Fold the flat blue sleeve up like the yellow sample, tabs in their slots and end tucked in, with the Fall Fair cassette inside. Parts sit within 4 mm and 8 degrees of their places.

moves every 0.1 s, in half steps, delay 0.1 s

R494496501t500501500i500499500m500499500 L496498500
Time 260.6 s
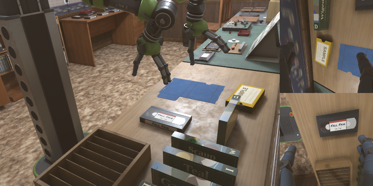C527 R500582451500600500582500442126t500425646i512574647m488574647e437490456 L558572467539588472428548551126t500575645i512426647m488426647e478503523

R491500496500502496500t500509500i500491500m500491500 L492498498501504502500
R484504488502502487500t500512500i500488500m500488500 L485498495504512502500
R472510479500506477500t500511500i500489500m500489500 L473496490508524502500
R457514470501508467500t500510499i500490499m500490499 L461496485511534503500
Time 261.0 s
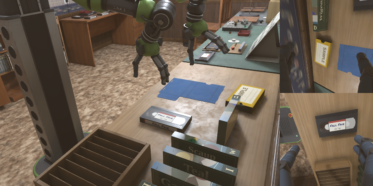C527 R499583450503600500581497442112t500435646i512564647m488564647e433494456 L557572467537589472430547554126t500575645i512426647m488426647e478503523

R443518466499510459500t500511500i500489500m500489500 L452496482515542505500
R426520464499510450500t500511500i500489500m500489500 L442498476517550506500
R410518465497512444500t500503500i500498500m500498500 L434498469520560507500
R389508468494512439500t500516500i500488500m500488500 L424500465524568505500
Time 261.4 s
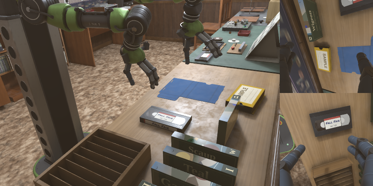C527 R491586444527596500575479437088t500447646i512552647m488552647e410514457 L549572463527592471444539573126t500575645i512426647m488426647e476503521

R372492475491514436500t500501500i500499500m500499500 L416500463527576503500
R362470486486514436500t500516499i500487500m500487500 L411500462530580499500
R358452495482514441500t500497500i500501500m500501500 L408500461530582496500
R362434506480512447500 L407498459530584492500
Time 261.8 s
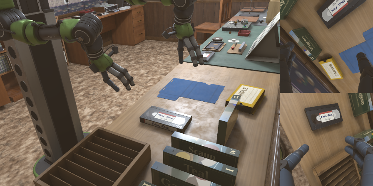C527 R471585439558581492558452434071t500456646i512545647m488545647e374528465 L535573457514596477481526595126t500575645i512426647m488426647e471503515

R370422511481512451500t500493500 L407500459528584488500
R378412518478512455500 L412502464527580487500
R385406521478512458500 L421500467524572486500
R393406523477512460500 L436500473518560487500
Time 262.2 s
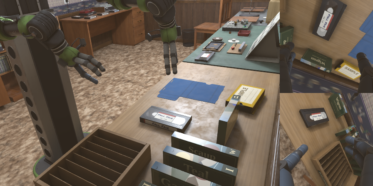C527 R449572441577560480537432437079t500451646i512547647m488547647e341526481 L520573450512598487528509595126t500575645i512426647m488426647e461507511

R406412522479510464500 L451500480512544488500
R425428518481508472500 L468500489507528492500
R445446516485506479500 L484500496502514496500
R465466511489506485500
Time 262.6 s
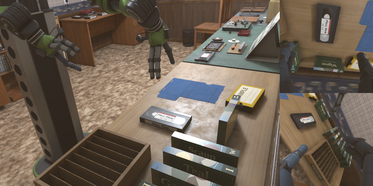C527 R434558444586542470519420443080t500451646i512548647m488548647e321514498 L513573447515598491551500586126t500575645i512426647m488426647e453510511

L500500500500502500500
hold
hold
hold
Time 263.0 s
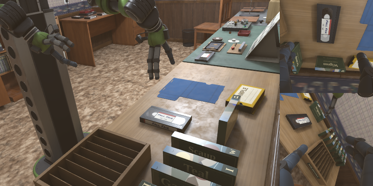C527 R431555444587537467514417446080t500451646i512548647m488548647e316510503 L513573446515598491553500585126t500575645i512426647m488426647e453510511

L498498504
hold
R499498503
R499502503 L499502503
R499510503e504512502 L499510503e502510499
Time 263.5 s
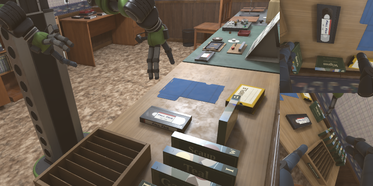C527 R431555444587537467514417446080t500451646i512548647m488548647e315509503 L512573446515598491553500585126t500575645i512426647m488426647e453510511

R498524501e504526502 L499524503e502524499
R498538501e504542502 L499538503e502540499
R499552503e503552501 L499552503e502548499
R499564503e502556499 L499564503e502552499
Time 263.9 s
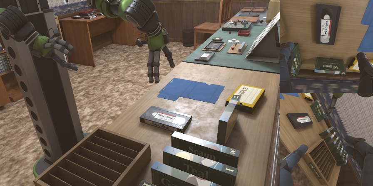C527 R431559444587537467514417446080t500451646i512548647m488548647e316513503 L512577446515598491553500585126t500575645i512426647m488426647e453513511

R499562503e502556499 L498562501e502552499
R499558503e503556501 L498556501e502552499
R499552503e503556501 L500552500e502552499
R499552503e503556501 L499552503e502554499
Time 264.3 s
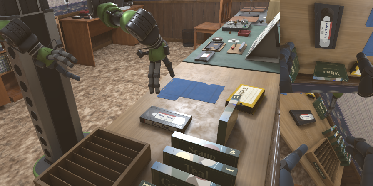C527 R431570444587537467514417446080t500451646i512548647m488548647e316522503 L512588446515598491553500585126t500575645i512426647m488426647e453522511

R499552503e503556501 L499554503e502554499
R499554503e503556501 L499554503e500554500
R499554503e503556501 L499554503e500554500
R499552503e503556501 L498552501e500554500
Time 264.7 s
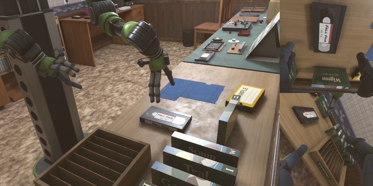C527 R431579444587537467514417446080t500451646i512548647m488548647e316531503 L512597446515598491553500585126t500575645i512426647m488426647e453531511

R499552503e503556501 L498552501e500554500
R499552503e503556501 L498552501e502554499
R498552501e503556501 L499552503e502554499
R498552501e503556501 L499552503e502554499
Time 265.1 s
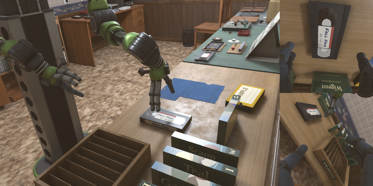C527 R431588444587537467514417446080t500451646i512548647m488548647e316540503 L512606446515598491553500585126t500575645i512426647m488426647e453540511

R498548501e503556501 L499546503e500554500
R499538503e500552500 L499536503e500552500
R499524503e500536500 L501522502e500536500
hold
